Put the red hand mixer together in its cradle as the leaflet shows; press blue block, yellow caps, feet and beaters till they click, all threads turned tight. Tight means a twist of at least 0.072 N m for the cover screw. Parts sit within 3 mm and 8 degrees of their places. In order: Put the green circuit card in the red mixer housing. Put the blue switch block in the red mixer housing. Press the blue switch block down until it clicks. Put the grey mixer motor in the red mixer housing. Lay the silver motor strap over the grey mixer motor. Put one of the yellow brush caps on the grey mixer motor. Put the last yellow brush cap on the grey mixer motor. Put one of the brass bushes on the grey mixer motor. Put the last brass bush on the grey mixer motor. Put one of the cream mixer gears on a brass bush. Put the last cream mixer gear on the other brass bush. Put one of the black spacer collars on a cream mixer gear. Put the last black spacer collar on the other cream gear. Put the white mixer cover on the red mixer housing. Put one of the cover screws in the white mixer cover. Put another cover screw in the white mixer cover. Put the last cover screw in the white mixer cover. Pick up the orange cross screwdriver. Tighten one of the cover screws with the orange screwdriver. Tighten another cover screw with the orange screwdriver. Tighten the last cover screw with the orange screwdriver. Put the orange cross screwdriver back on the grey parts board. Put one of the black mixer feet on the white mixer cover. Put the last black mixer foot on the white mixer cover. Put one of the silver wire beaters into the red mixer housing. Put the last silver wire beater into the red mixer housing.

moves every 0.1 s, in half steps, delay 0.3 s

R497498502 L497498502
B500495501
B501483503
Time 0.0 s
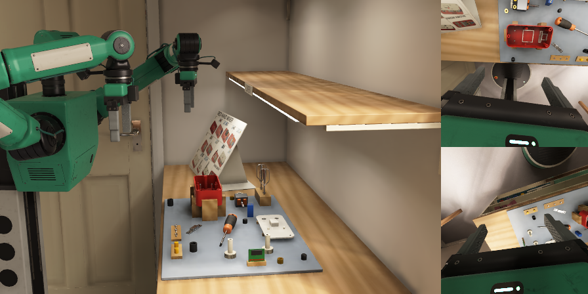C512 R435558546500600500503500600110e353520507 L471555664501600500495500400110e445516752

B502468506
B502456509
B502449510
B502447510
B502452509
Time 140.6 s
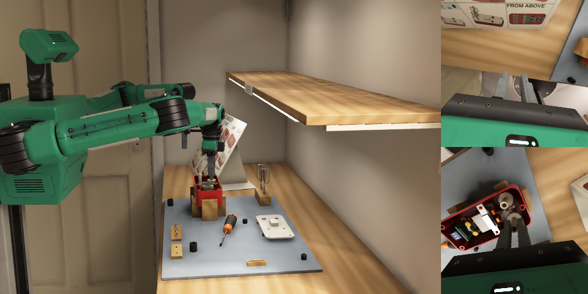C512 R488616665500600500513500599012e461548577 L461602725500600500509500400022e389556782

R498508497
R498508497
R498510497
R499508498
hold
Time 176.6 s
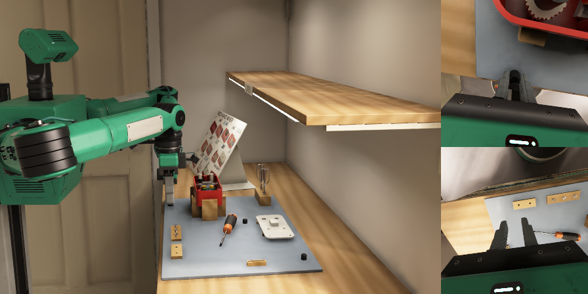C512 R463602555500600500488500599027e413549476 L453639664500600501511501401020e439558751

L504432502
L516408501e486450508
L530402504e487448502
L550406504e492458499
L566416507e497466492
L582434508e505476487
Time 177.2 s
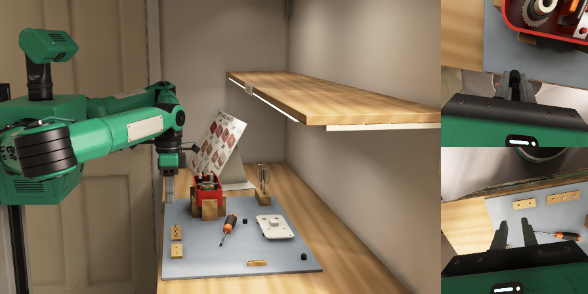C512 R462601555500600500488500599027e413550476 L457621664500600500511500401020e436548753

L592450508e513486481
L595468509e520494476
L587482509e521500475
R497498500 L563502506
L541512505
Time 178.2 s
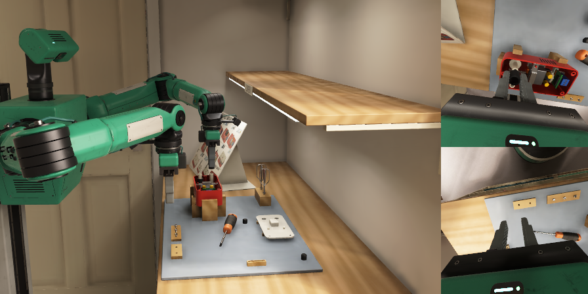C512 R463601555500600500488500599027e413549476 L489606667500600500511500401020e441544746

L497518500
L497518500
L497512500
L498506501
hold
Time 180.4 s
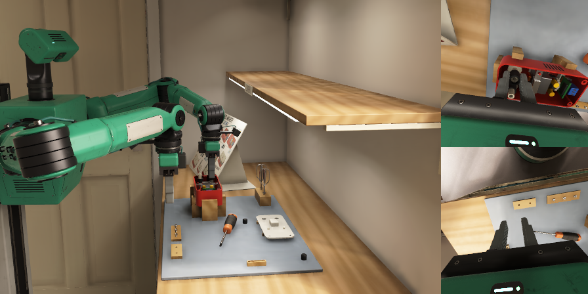C512 R463601555500600500488500599027e413549476 L489616667500600501511501401020e442549746

L498510501
L497510500
L497508500
L498508501
L498508501e502502499
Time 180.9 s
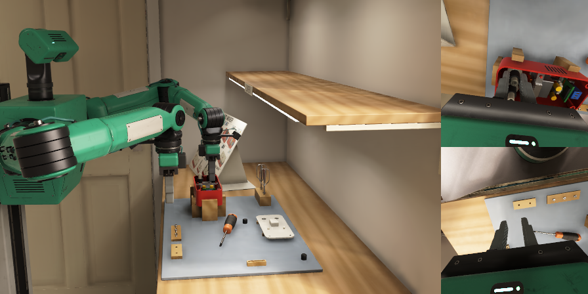C512 R463601555500600500488500599027e413549476 L489619667500600500511500401020e442550746

L498504501e502496496
hold
hold
R517496520500500500521 L498502501500500500510
R538494539 L498500501499500498507
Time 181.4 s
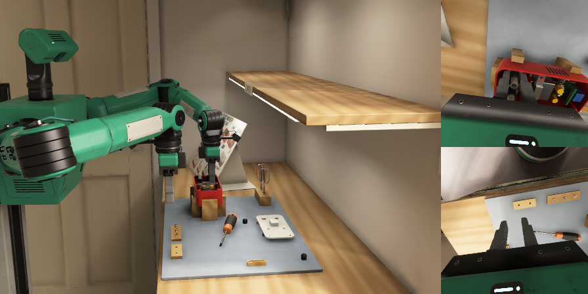C512 R462601555500600500488500599027e413549476 L489620667500600500511500401020e442550745

R561502555 L498480501
R575514564e579488562 L497456502
R582520567e582494570 L493440505
R584524566502502499500e577500573 L487436509
R586528566502502499500 L470444519
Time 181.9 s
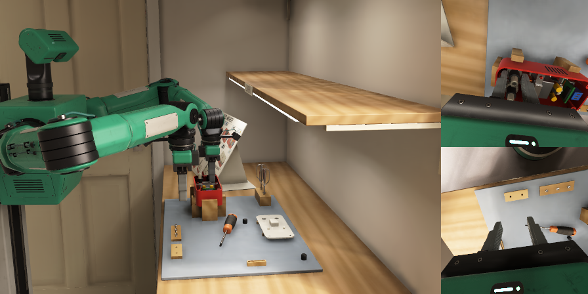C512 R475603565500600500488500599048e427547486 L489616667501600500511500401027e442548746

R585530564 L447458533
R585532564 L426468548
R584532563 L412478556
R586536562502502499500 L405484560e429504566
R586538559 L405490560e423506565
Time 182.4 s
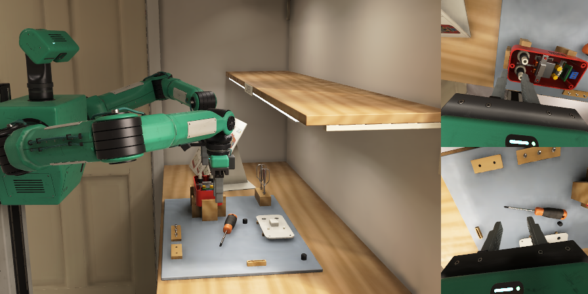C512 R499610582499600500489500599048e446549506 L479603674501600500511500401027e433543755

R587540556 L406494557e421514561
R586544554 L409498555e422520553
R583548551 L423502547
R577548543499502498500 L440502536
R560546529 L467502519
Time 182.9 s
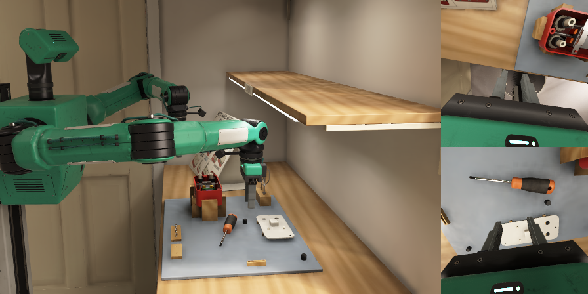C512 R522621598499600500490500599048e459556531 L454601689501600500511500401027e411546772

R538538515 L488500504
R520524503
hold
hold
L497498500
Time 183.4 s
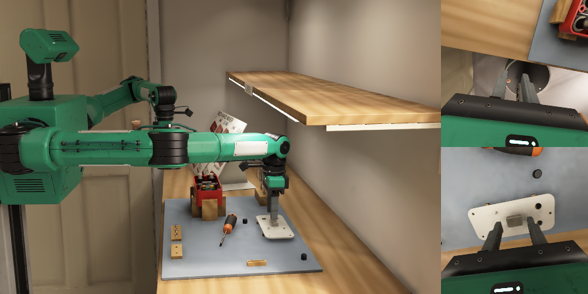C512 R537631606499600499490500600048e463565549 L447602694501600500511500401027e403549776

hold
hold
R499498496 L499498496
R498498494
hold
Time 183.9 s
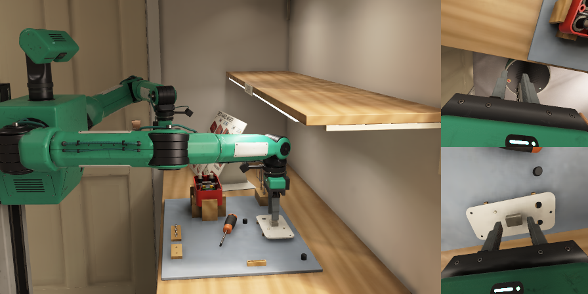C512 R537631606500600499490501600048e463565549 L446602695501600500511500401027e403549777

L498498497
R499498498
hold
R499506498
R499516498500496500500
R500524497
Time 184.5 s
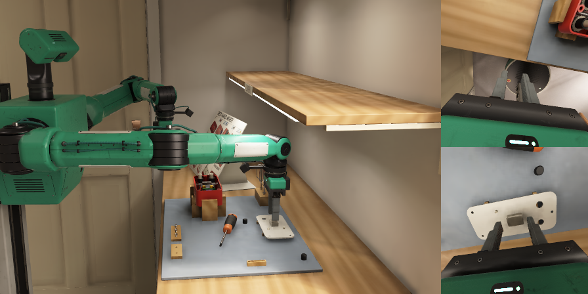C512 R537631606500600499490501600048e463565549 L447602694501600500511500401027e403549776

R500524497
R499518498502500499500
hold
R498500497
R498498497
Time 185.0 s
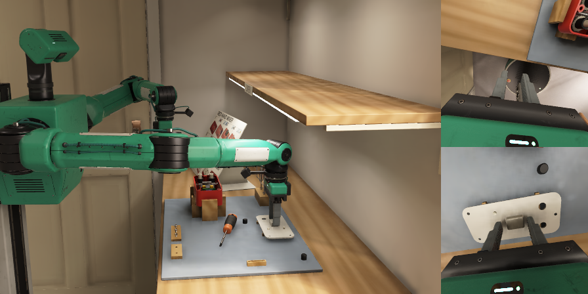C512 R538636606500600499489501599048e464568550 L447602694501600500511500401027e403549776

R498498497500500500460
R496498498500500500460
R497498500500500500461
hold
hold
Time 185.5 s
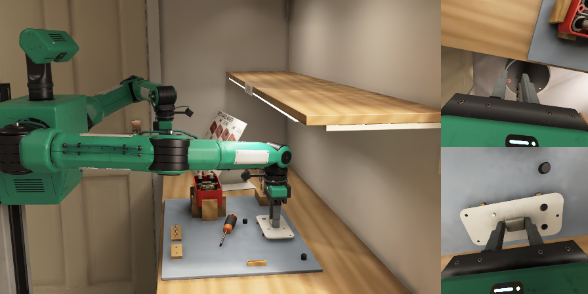C512 R538637606500600500488500599033e464568550 L447602694501600500511500401027e403549776

hold
R484470499
R470442502
R449424512
R433422523e491446470
R427424535e492446481
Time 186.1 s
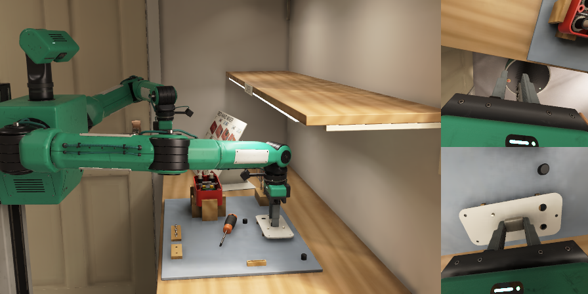C512 R536633606500600500489500599033e463565547 L447602694500600500511500401027e403549776

R424432545e494460492
R422444556501498502500e498472504
R422452563e500472517
R425460571
R429464576
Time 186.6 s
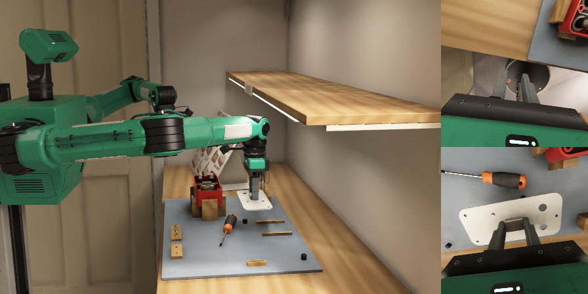C512 R518615615500600500489500599033e461552541 L447602694501600500511500401027e403549776

R432472583
R438478586500498500500
R450486582
R467492575
R491498560
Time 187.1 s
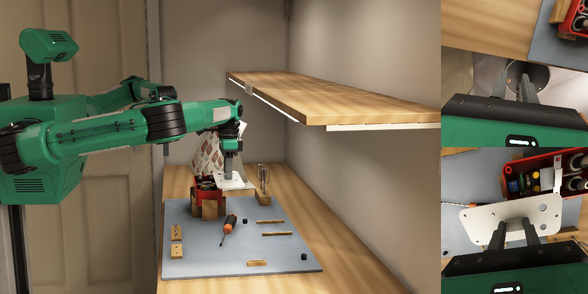C512 R499606635500600500488500599033e461546552 L447602694501600500511500401027e403549776

R511504543
R523508523
R523510508
R514506500
hold
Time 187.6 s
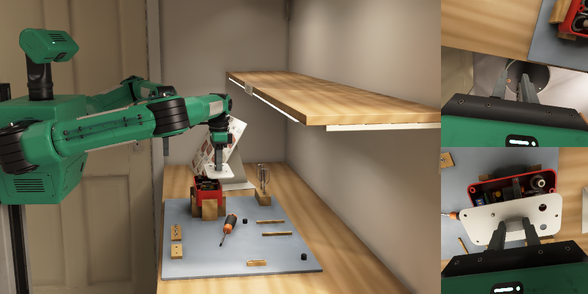C512 R497606653500600500487500599033e462547566 L447602694501600500511500401027e404549776

hold
hold
R474496499490500500500
R452494498479500498500
R442492497470498496500e489468543
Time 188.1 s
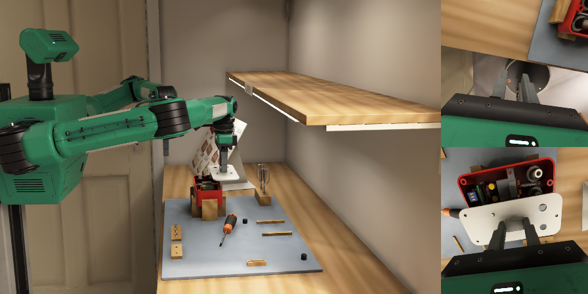C512 R499607653500600500487500599033e462548567 L447602694501600500511500401027e404549776

R444492498468498496500
R457494501470500496500
R470496502473500497500
R484502499482500498500
R493506497
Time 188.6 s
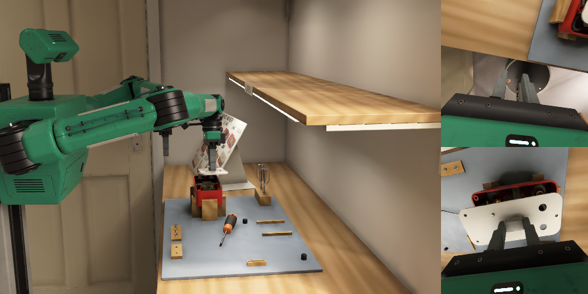C512 R487607653503597478487522597033e460541577 L446602694501600500511500401027e404549776

R498506494
R500502490503500500500
R499506488517500503500
R500514490530500504500
R500518490534502503500
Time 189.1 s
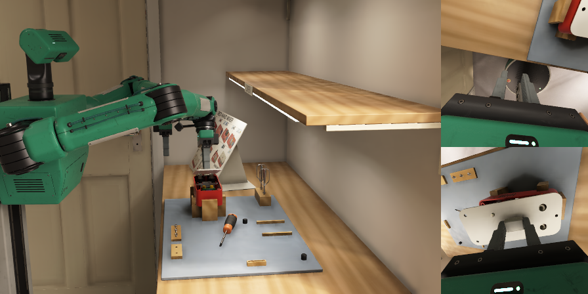C512 R485608653504595468487532594033e459541580 L447602694500600500511500401027e404549776

R499518491532502504500
R499516496527500503500
R500514497521500502500
R499508498511500502500
hold
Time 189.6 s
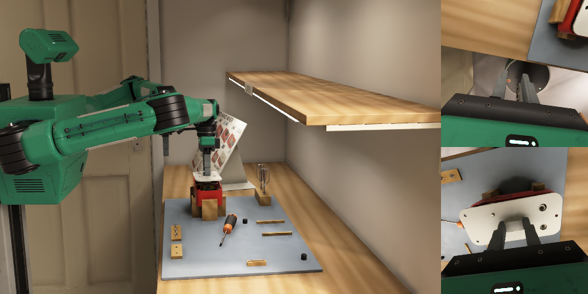C512 R485612651501600494487506599033e462547563 L447602694501600500511500401027e404549776

hold
R498502497
R498506497
R499512498
R499514498
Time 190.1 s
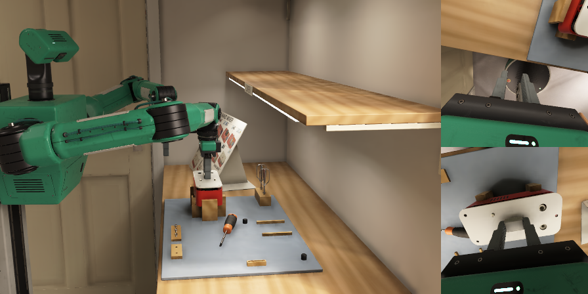C512 R485613651499600502487497599033e463549560 L447602694501600500511500401027e404549776

R498496497499500498500
hold
hold
hold
hold
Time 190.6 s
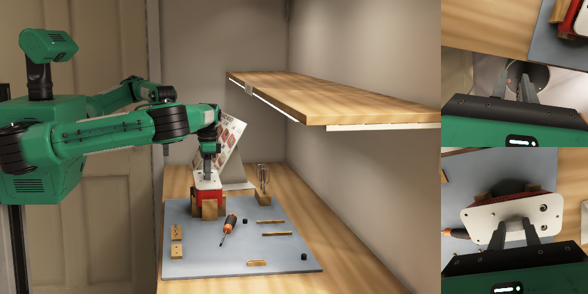C512 R485613651499600503487497599033e463549559 L447602694500600500511500401027e404549776

hold
R497490500487500499500
R497482502477500499500
R495478506470498496500
R496480505465498496500
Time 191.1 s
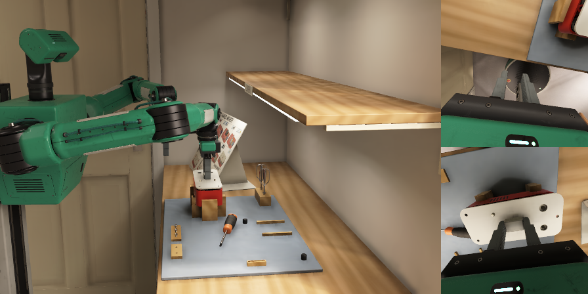C512 R485613651500600502487498599033e462548562 L447602694501600500511500401027e404549776

R496482505462500495500
R495484506465500496500
R495490503478500496500
R497494500492500499500
hold
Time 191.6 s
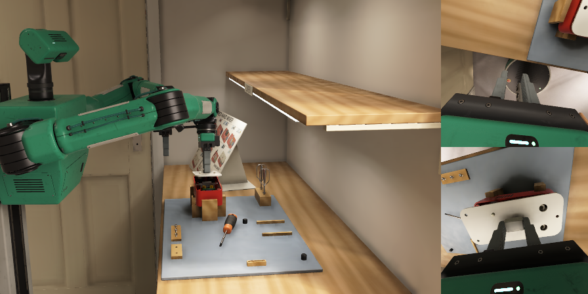C512 R485608653503596471488529595033e459542581 L447602694501600500511500401027e404549776

hold
R500498497
R502500496
hold
R499500496
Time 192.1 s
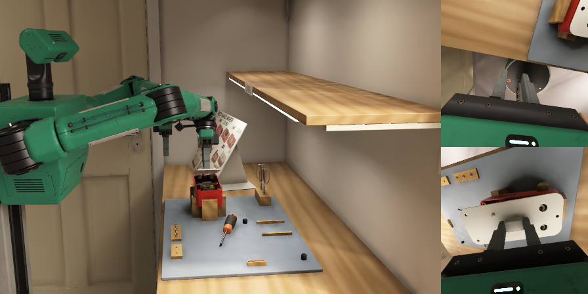C512 R485607653504593465488536593033e458542584 L447602694501600500511500401027e404549776

R498500494
R499500491
hold
hold
hold
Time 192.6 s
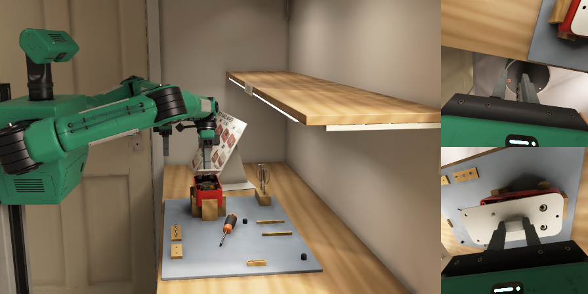C512 R485608652504593465488536593033e459542583 L447602694501600500511500401027e404549776

hold
hold
R496496498
hold
hold
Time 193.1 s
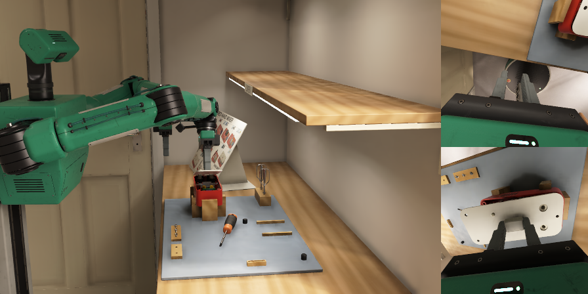C512 R485608652504593465488536593033e459542583 L447602694501600500511500401027e404549776

hold
R499506496514502502500
R498514494530502504500
R497518490534502503500
R497516492532500504500
R498514497530500504500
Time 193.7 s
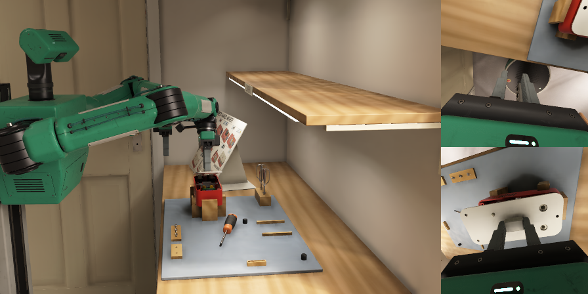C512 R485610652502597474488526596033e460543576 L447602694501600500511500401027e404549776

R497512500524500503500
R497506500514500502500
hold
hold
hold
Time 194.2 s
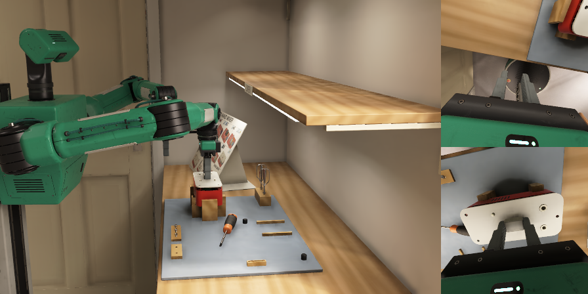C512 R485614651499600497487503599033e463549563 L447602694501600500511500401027e404549776

R499502498
R499504498500500497500
R499506498
R498506497
R498508497
R499506498
